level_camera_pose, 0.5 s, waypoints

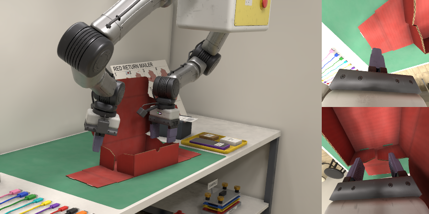R 38 468 1795, 0 100 0, -77 0 64, 63. L -162 441 1531, -18 98 5, 97 17 17, 0. Camera 546, 1 20 98, 100 -7 0
R509617699500600500423500564063 L459610633482598505597517517000

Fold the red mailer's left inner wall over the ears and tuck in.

R510620698500600500423500564062 L449621623496600500572503569001
